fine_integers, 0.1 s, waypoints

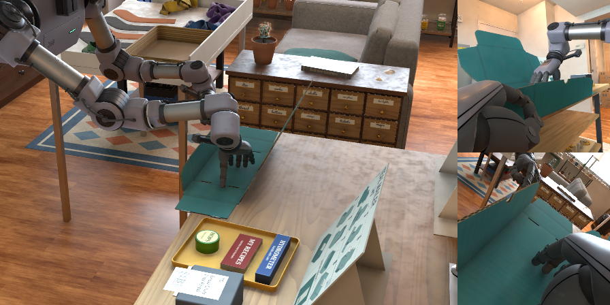R 604 -58 854, -2 5 -100, 0 100 5, 96, tips 15 -17 120, 26 106 124, 5 106 125, -16 106 122, -39 101 104. L 451 190 845, 1 -75 -67, -75 44 -50, 0, tips 33 -78 95, 26 -110 122, 5 -40 64, -11 -37 59, -27 -36 54. Base. Camera 1059 -1665 1781, -24 85 -46, 96 29 2
60449,-5844,85404,20,-31208,-781,9600,1453,-1661,11983,2596,10575,12403,500,10607,12513,-1611,10624,12172,-3940,10057,10399,45070,18967,84515,10756,-23715,10680,0,3304,-7758,9465,2646,-11027,12158,500,-4002,6413,-1122,-3741,5854,-2677,-3582,5410,0,0,0

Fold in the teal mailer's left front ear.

59933,-6081,84569,21,-31073,-350,9241,1410,-1601,11982,2575,10579,12401,500,9874,12769,-1610,10615,12175,-3986,10163,10281,46459,20494,84404,10476,-23978,10300,0,3307,-7754,9460,2663,-10933,12141,500,-4000,6434,-1116,-3744,5846,-2685,-3578,5488,25,5,1
